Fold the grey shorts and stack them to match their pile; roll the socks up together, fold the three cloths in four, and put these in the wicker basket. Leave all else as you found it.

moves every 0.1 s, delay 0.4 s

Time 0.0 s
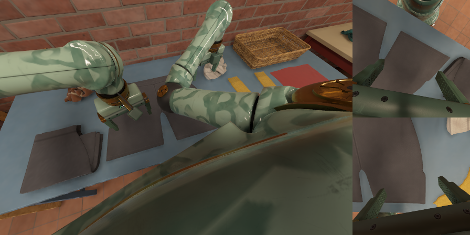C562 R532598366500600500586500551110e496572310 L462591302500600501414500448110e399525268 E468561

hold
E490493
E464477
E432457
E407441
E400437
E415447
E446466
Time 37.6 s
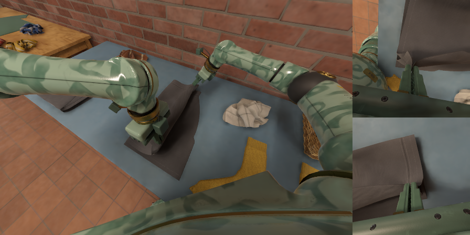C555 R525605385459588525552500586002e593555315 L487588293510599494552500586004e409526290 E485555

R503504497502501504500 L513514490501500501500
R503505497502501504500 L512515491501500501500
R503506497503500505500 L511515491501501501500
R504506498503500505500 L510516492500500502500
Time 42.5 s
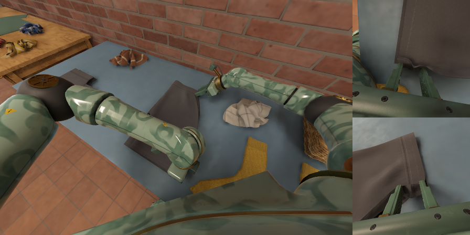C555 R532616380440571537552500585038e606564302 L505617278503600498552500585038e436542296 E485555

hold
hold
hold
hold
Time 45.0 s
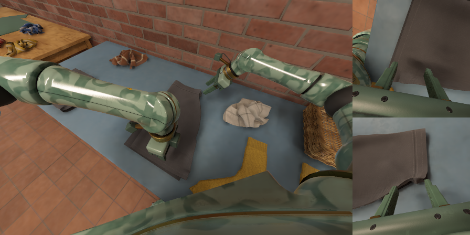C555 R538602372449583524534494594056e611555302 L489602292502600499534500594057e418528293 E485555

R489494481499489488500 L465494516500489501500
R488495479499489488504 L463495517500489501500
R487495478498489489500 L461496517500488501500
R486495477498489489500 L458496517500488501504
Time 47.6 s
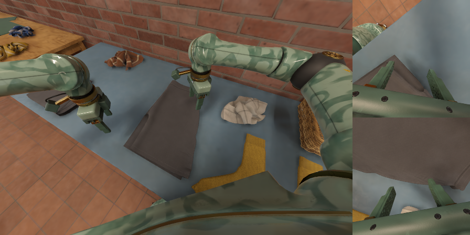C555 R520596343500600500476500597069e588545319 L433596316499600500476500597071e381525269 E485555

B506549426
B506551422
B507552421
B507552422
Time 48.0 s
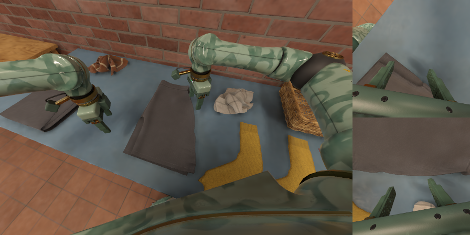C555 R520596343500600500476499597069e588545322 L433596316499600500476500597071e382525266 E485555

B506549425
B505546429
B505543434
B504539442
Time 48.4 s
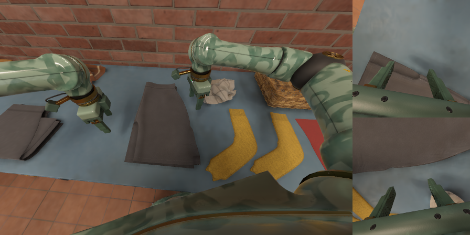C555 R520596343500600501476499597069e588545322 L433596316499600500476500597071e382525266 E485555

B503533450
B503527459
B502520470
B501512481
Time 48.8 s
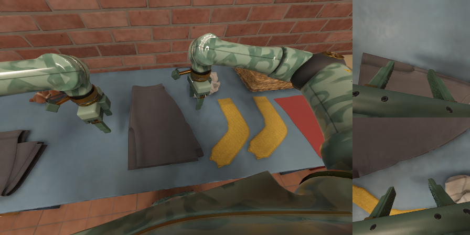C555 R520596343500600501476499597069e589545319 L434596316499600500476500597071e381525269 E485555

B500505492
hold
hold
hold
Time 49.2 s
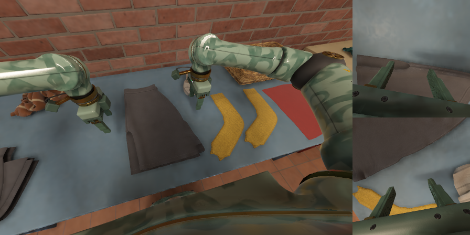C555 R520596343500600500476500597069e589545320 L434596316499600500476500597071e382525268 E485555

hold
E508497
E528490
E551483
E560480
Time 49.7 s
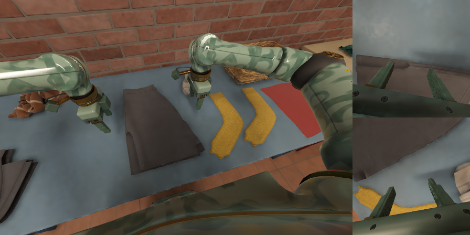C555 R520596343500600500476499597069e589545319 L434596316499600500476500597071e381525269 E485555

E548484
hold
hold
hold
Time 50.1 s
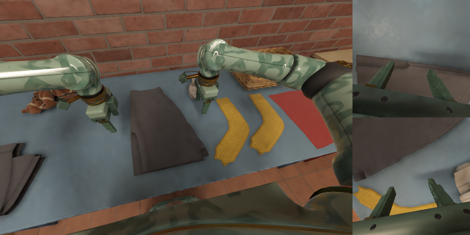C554 R530597340500600500485499599069e596545310 L441596321499600500485500599071e385525279 E490553

hold
hold
hold
R483508503 L510509506
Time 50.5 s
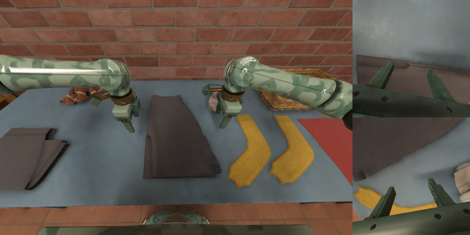C550 R547598333500600501501499600069e607546292 L456597329499600500501500600071e393526296 E500550

R466517507 L520518513
R461521508 L523521516
R465519507500499500503 L521520514500499499500
R470517505 L519518511
R475517504 L515518509
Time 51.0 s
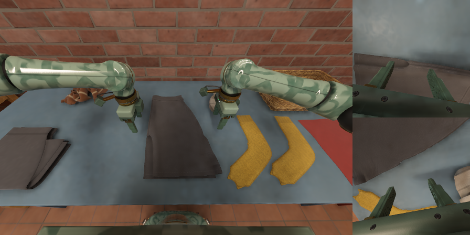C550 R542600334500600501501499600069e605547294 L459600331499600500502500600071e395527298 E500550

R481517503 L511517507
R488517502 L507517504
R495515500 L503515502500499500500
R498514499 L501514500
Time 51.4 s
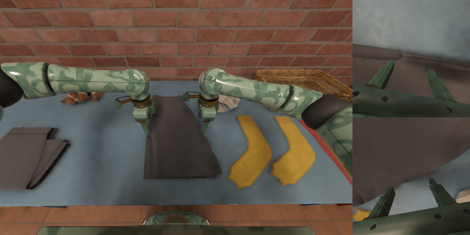C550 R528608337500600500500500600072e592552300 L468608336500600500501500600071e405533304 E500550

R500513500 L500514499
R500513500 L500513499
R500512499 L500512499
R500511499 L500510500
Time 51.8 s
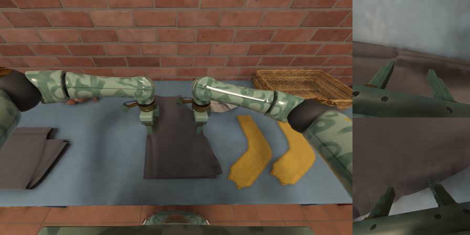C550 R524616338500600500500500600072e586557301 L471615338500600500500500600071e410538306 E500550

L500506500
hold
R500499500
hold
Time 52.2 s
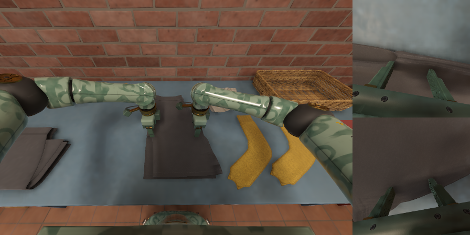C550 R524621338500600500500500600072e586560301 L471621338500600500500500600071e410542306 E500550

hold
R500501499 L500501499
R500502499 L500502499
hold
L500500500
R500500500500500500497
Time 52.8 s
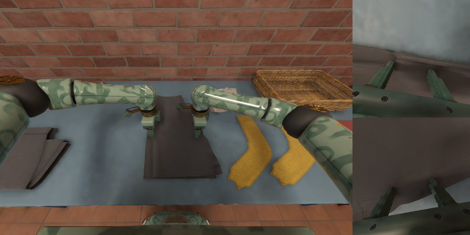C550 R524622338500600500500500600072e585561300 L471622338500600500500500600071e411543306 E500550

R500500500500500500496
hold
R500500499500500500503
hold
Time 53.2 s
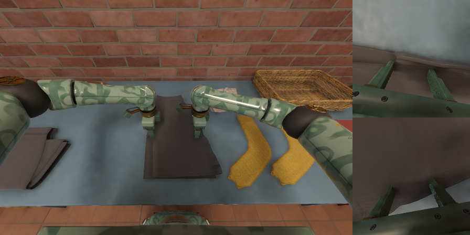C550 R524623338500600500500500600070e585562300 L471623338500600500500500600071e411543306 E500550

hold
R500500500
hold
hold
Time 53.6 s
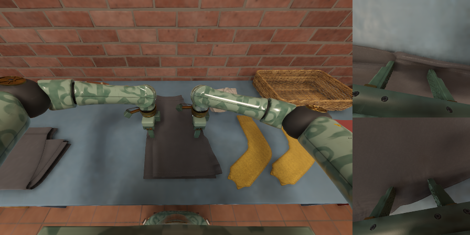C550 R524623338500600500500500600072e585562300 L471623338500600500500500600071e411543306 E500550

hold
hold
R500501500 L500501500
R500502500 L500502500
L500502499
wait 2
R500502499500500500490 L500502500500500500490
R500502499500500500490 L500502500500500500490
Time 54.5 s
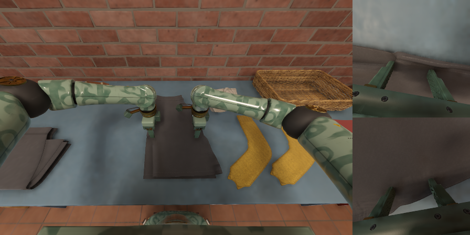C550 R524623338500600500500500600072e585562300 L471623338500600500500500600071e411543306 E500550

hold
L500501499500500500503
R500501500499500500490 L500501499500500500492
R500501500499500500490
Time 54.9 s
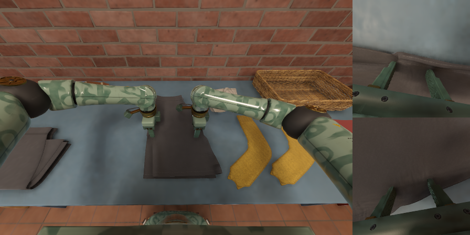C550 R524623338500600501500499600062e585562300 L471623338500600500500500600061e411543306 E500550

R500502500500500500503
hold
hold
R501501499500500500490 L500501500500500500492
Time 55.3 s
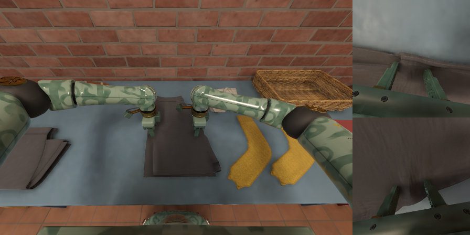C550 R524623338500600500500500600052e585562300 L471623338500600501500499600054e411543306 E500550

R501501499500500500490
R500502500500500500490
hold
R500501499499500500509
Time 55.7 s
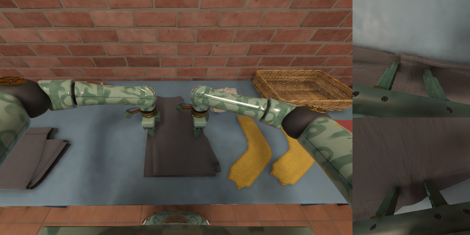C550 R524623338500600500500500600055e585562300 L471623338500600501500499600046e411543306 E500550

hold
L500501499499500500503
hold
hold
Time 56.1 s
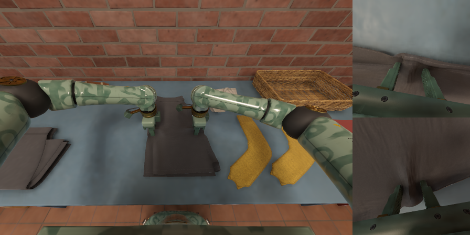C550 R524623338500600500500500600038e585562300 L471623338500600501500499600046e411543306 E500550

R500502500500500500490 L499501500500500500490
R500502500500500500490
hold
hold
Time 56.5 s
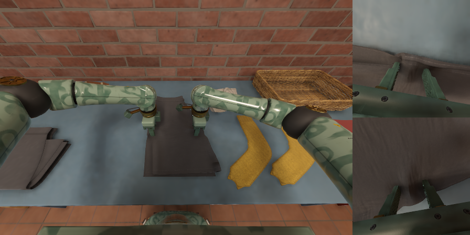C550 R524623338500600500500500600047e585562300 L471623338500600500500500600049e411543306 E500550

R500501499500500499490 L500501500500500500490
R500501499500500499490 L500501500500500500490
R500502499500500500504
hold
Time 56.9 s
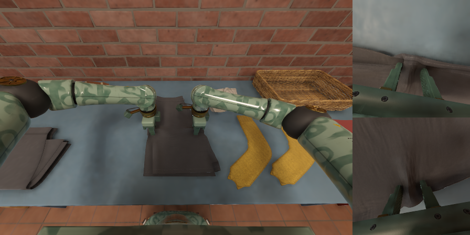C550 R524623338500600500500500600038e585562300 L471623338500600500500500600039e411543306 E500550

hold
R500501500500500500490 L500501500500500500490
R501501500500500500490 L500501500500500500490
hold
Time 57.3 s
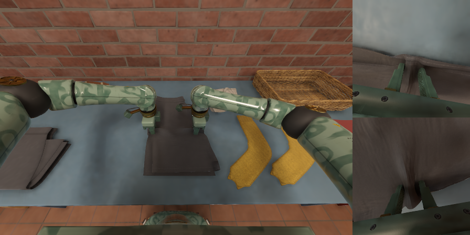C550 R524623338500600500500500600032e585562300 L471623338500600500500500600030e411543306 E500550

L500501500500500500504
R500502499500500500490 L500501500500500500493
R500502499500500500490 L500501499500500500490
L500501499500500500490
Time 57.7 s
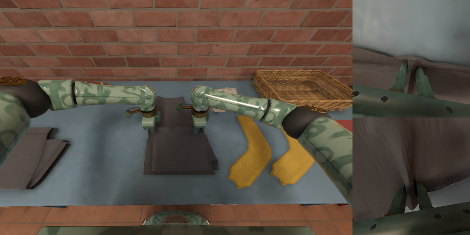C550 R524623338500600500500500600023e585562300 L471623338500600500500500600021e411543306 E500550

L500501500500500500490
hold
hold
hold
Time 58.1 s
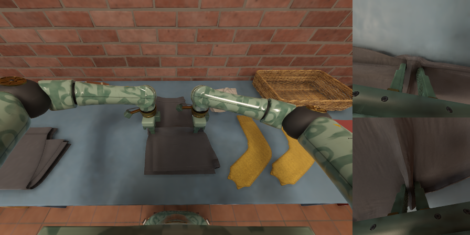C550 R524623338500600501500499600015e585562300 L471623338500600500500500600024e411543306 E500550

hold
R501502500499500500492 L500501500500500500492
R501502500499500500492 L500501500500500500492
R500502499
R500502499500500499496
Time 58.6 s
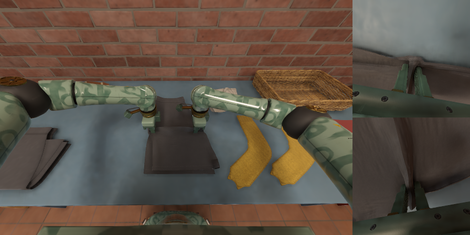C550 R524623338500600501500499600015e585562300 L471623338500600500500500600015e411543306 E500550

R500502500500500499496
hold
L499501499500500500505
L499501499500500500495
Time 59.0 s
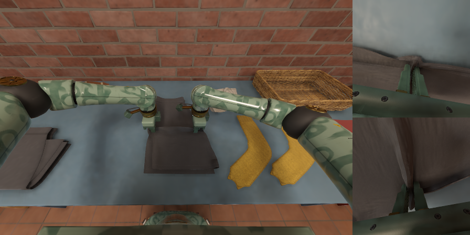C550 R524623338500600500500500600012e585562300 L471623338500600500500500600007e411543306 E500550

L500501500500500500494
L500501500
hold
hold
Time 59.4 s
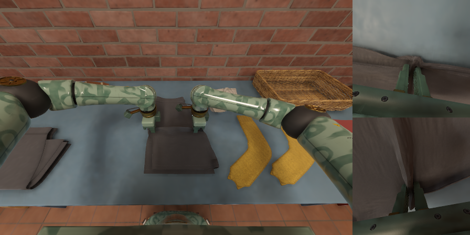C550 R524623338500600500500500600013e585562301 L471623338500600500500500600012e411543306 E500550

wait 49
R501493500 L500492500
R501484500 L500483500
R500479499500500500490 L499478500
R500478499500500500495 L499478499
R500477500 L500478499
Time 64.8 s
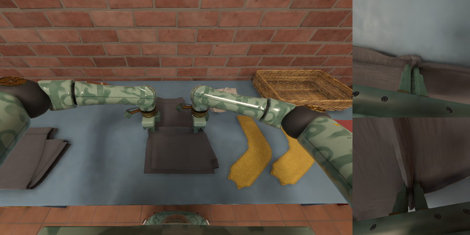C550 R524623338500600500500500600013e585562301 L471623338500600500500500600004e411543306 E500550

R501477500 L500478500
R501478499 L500478499
R500480499 L500479499
R500487500 L500487500
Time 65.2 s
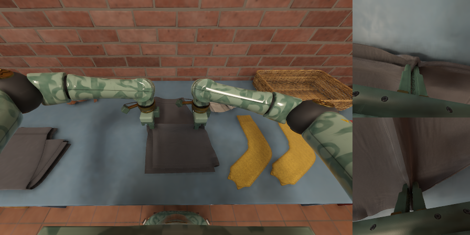C550 R524615338500600500500500600008e586557301 L471615338500600500500500600004e409538306 E500550

hold
hold
hold
hold
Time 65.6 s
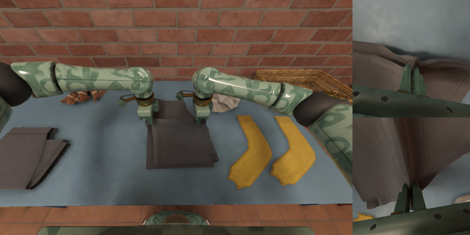C550 R524606338500600500500500600008e587551302 L471606338500600500500500600004e408533305 E500550

R500486499 L500486499
R500473499 L500473499
R501468499 L500467499
R500469500 L500468499
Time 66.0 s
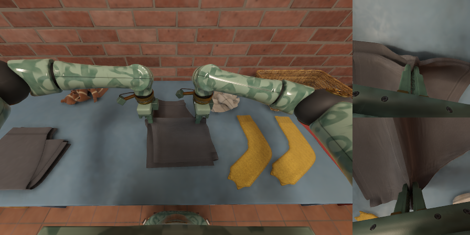C550 R524605338500600500500500600008e587550303 L471605338500600500500500600004e408532305 E500550

R500468500 L500468500e500478496
R500468500 L500469500
R500468499 L500468499
R500469499e499482500 L500468499
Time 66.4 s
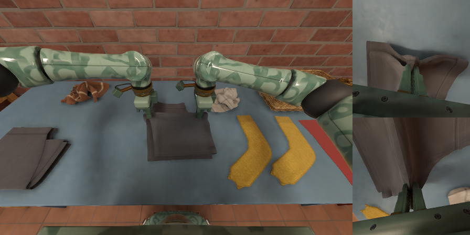C550 R524594338500600500500500600008e587544303 L471594338500600500500500600004e408527305 E500550

R500469500e498482500 L499468500
R501469500e498480499 L500469500
R500468500 L500469499500501500500
R500467499 L500468499
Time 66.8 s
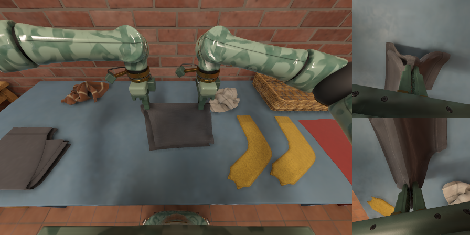C550 R524581338500600500500500600008e587535304 L471581338500600500500500600004e408518303 E500550

R500468499 L499468499
R500468500 L500468499
R500468500 L500468499
R501468499500500499500 L500468499
